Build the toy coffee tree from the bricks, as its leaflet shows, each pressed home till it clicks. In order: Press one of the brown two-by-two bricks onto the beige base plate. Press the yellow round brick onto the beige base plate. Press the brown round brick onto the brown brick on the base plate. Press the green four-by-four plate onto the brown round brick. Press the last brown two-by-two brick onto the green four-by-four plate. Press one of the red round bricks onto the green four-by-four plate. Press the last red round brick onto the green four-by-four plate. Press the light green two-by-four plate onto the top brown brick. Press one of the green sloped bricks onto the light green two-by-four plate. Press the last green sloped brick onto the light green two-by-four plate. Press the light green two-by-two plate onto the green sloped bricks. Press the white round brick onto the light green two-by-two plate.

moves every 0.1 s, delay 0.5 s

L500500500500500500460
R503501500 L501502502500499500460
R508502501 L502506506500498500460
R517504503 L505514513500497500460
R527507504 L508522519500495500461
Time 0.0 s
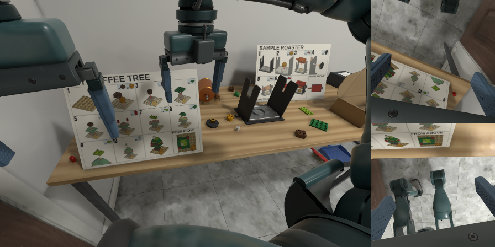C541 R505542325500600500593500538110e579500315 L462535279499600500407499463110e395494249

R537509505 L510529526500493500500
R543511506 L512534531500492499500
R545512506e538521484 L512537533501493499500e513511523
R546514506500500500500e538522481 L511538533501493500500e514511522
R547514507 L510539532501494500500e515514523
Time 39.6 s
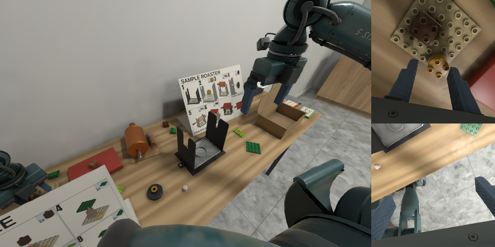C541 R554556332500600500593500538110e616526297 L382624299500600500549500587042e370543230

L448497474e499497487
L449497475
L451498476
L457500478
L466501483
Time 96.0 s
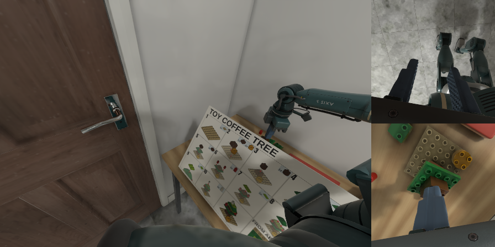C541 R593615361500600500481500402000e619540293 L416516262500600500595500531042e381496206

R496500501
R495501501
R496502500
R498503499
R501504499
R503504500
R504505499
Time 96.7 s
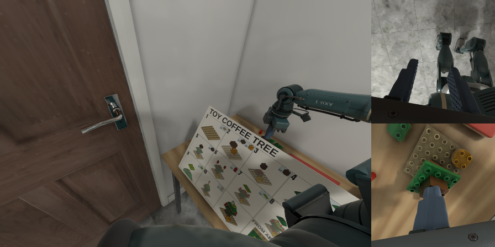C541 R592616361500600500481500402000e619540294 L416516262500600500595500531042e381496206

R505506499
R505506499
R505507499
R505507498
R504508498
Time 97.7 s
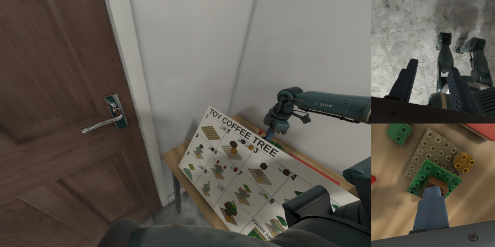C541 R594618361500600500481500402000e619540294 L416516262500600500595500531042e381496206

hold
hold
R501505500
R500502500
R497497501
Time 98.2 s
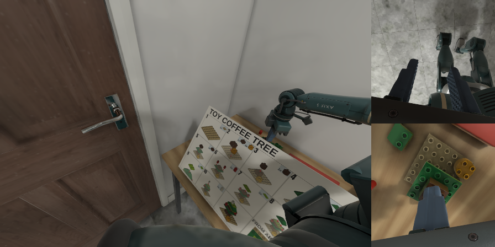C541 R596619361500600500481500402000e620540294 L416516262500600500595500531042e381496206

R493493501
R487493503
R483497504
R482500504
R485502503
R491503502e497497506
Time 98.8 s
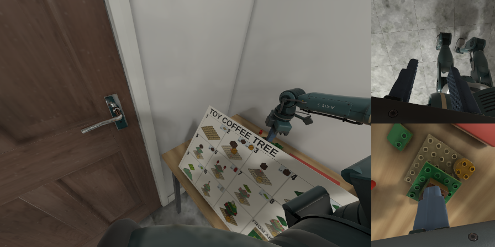C541 R595619360500600499481499402000e619540293 L416516262500600500595500531042e381496206

R496504501e498497504
R498504501e499499502
R498504500e500501502
R498502500e500500502
R497503500e500500502
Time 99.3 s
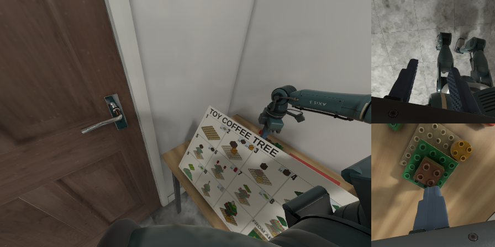C541 R587617362500600499481500402000e617540296 L416515262500600500595500531042e381496206

Re500500502
R499503500
hold
R500502500
hold
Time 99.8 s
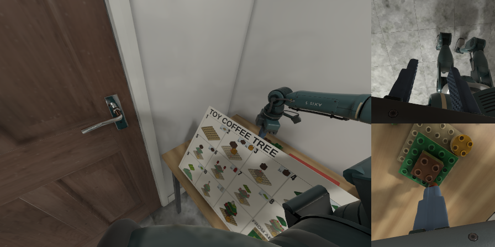C541 R586619362500600500481500402000e616539298 L416516262500600500595500531042e381497206

hold
hold
R500500499
R500498500
R500494501
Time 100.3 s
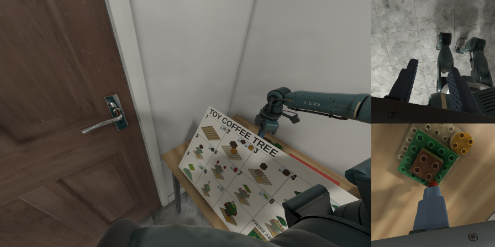C541 R585619362500600500481500402000e616539299 L416516262500600500595500531042e381496206

R501490502
R504490507500498500500
R509492516500496499533
R516497526500493497500
R522503534500491494500
R528509538500489491500
R530512539500489489500e471503530
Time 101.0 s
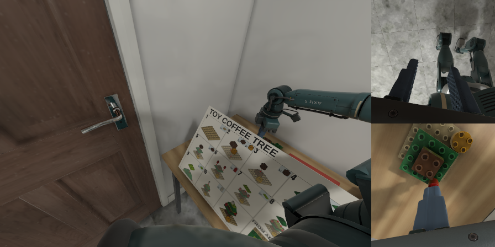C541 R585617363500600500481500402000e616539298 L416516262500600500595500531042e381496206

R528513534500490489500e470504528
R522513528500492491500
R514511517500495494500
R508509510500497497500
R503506504
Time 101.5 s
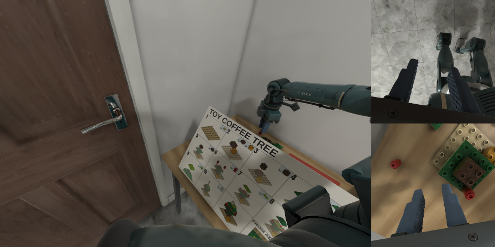C541 R594617377508600500494500400030e609539307 L416516262500600500595500531042e381496206

R501504501
hold
R500501500
hold
hold
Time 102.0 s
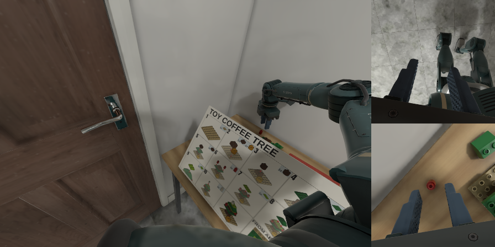C541 R604623389520598501506499400033e596542318 L416516262500600500595500531042e381496206

R500507501
R499514502
R499521502
R499523501501499500500
R499520501
R500513500
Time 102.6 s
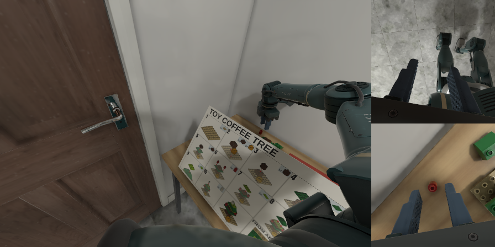C541 R604624389521598501507500400033e596543318 L416516262500600500595500531042e381496206

R499506500
hold
R500500500
hold
R500500500500500500467
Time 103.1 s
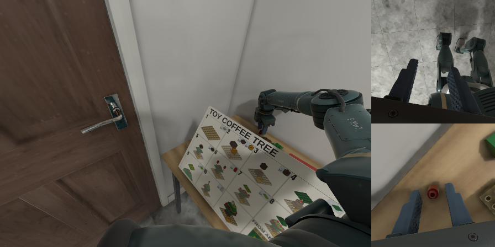C541 R604634390521598502507500400033e592549320 L416516262500600500595500531042e381496206

R500500500
hold
hold
hold
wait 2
R500498500
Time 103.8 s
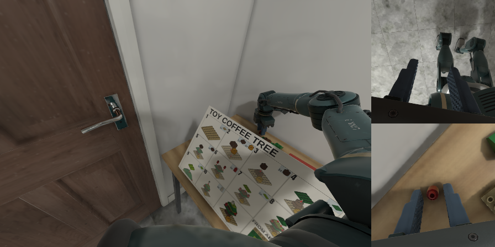C541 R604635390521598502508501400024e592550320 L416516262500600500595500531042e381496206

R500495500
R500490500
R500486498500501500500
R499482493500502502500
R498480487500504505500
R497479479500506508500
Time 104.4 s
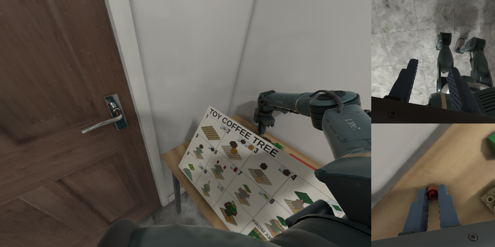C541 R604634390521598502508501400015e592549320 L416516262500600500595500531042e381496206

R496479472499507510500
R496479467499508508500
R497480464498509504500
R499481463498509497500
R501483464498509492500
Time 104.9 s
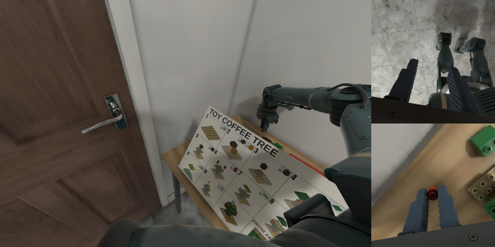C541 R603626386516599502503501400015e598544317 L416516262500600500595500531042e381496206

R501488469498507491500
R501493476498505492500
R501499485499503494500
R501504493500502497500
R501505497
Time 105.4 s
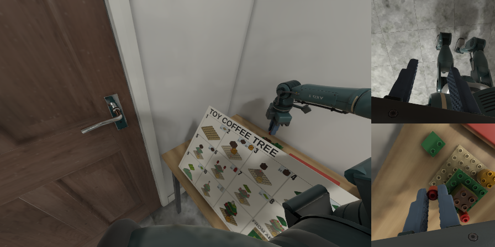C541 R602615368511599498488500401015e614539301 L416516262500600500595500531042e381496206

R500504499
hold
hold
hold
R500504501
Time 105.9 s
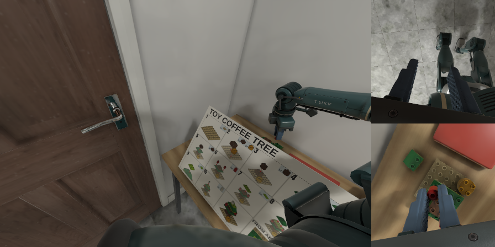C541 R602613359521598496481500402015e619539294 L416516262500600500595500531042e381496206

R500508500
R500512500
R500514500
R500512500
R500507500
R499503500
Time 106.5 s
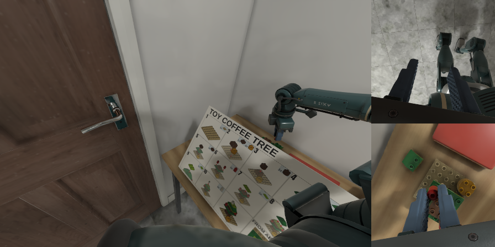C541 R602615359521598496481500402015e618539295 L416516262500600500595500531042e381496206

hold
R500500500
hold
hold
hold
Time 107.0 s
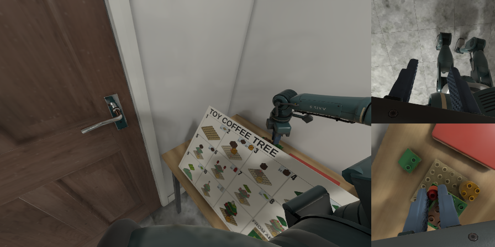C541 R602620359521598496481500402015e618540296 L416516262500600500595500531042e381496206

R500502500
R500503500
R500503500
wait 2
R500501500
R500499500
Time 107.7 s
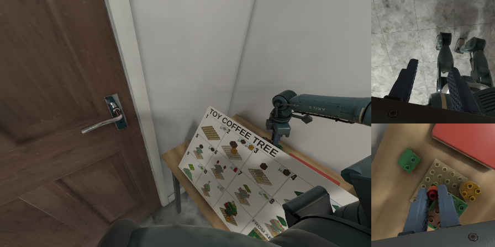C541 R602621359521598496481500402015e618540296 L416516262500600500595500531042e381496206

R499498500
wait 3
R500503500
R500504500
R500503500
hold
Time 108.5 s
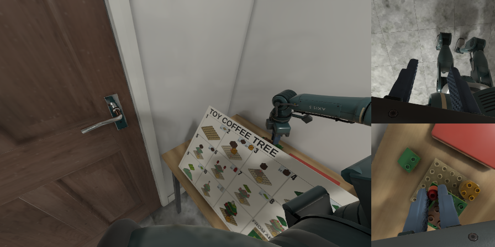C541 R602620359521598496481500402015e618540296 L416516262500600500595500531042e381496206

hold
R500502500
hold
hold
R500503500
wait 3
R500503500
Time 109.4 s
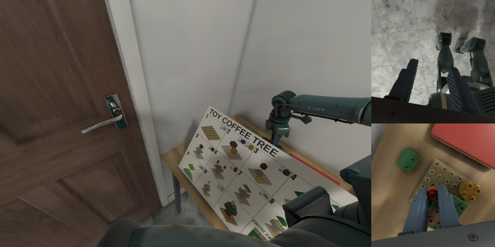C541 R602621359521598496481500402015e617540297 L416516262500600500595500531042e381496206

R500504500
hold
hold
R500502500
R500501500500500500511
hold
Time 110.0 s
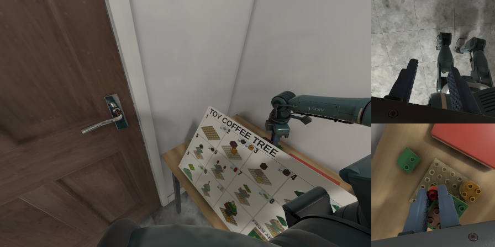C541 R602622359521598496481500402015e617540297 L416516262500600500595500531042e381496206

hold
hold
hold
hold
R500497500
R500494500
